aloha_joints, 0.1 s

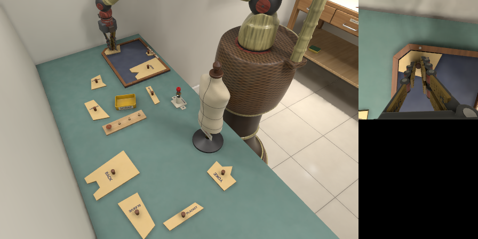R joints 48 69 9 47 -6 47 -148, 573 -642 44, 3 -14 -99, -97 -23 0, 12. Torso joints 332. Base. Camera 790 725 852, -29 -59 -75, -89 45 -1
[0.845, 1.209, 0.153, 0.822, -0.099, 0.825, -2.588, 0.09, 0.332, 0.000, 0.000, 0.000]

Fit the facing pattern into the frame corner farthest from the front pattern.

[0.845, 1.215, 0.153, 0.818, -0.099, 0.823, -2.587, 0.05, 0.332, 0.000, 0.000, 0.000]
